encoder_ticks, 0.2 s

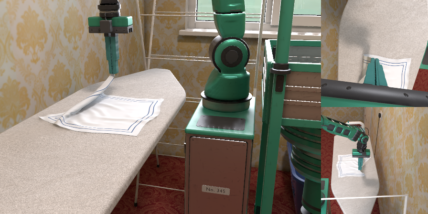R joints -15 2 16 125 2 54 -60, 604 138 929, -3 -2 -100, -100 0 3, 1. Camera 172 1146 1171, 25 -91 -32, -96 -26 0
1880,2072,2230,3475,2066,2657,1361,1

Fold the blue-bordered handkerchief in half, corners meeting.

1869,2034,2239,3520,2050,2655,1292,0
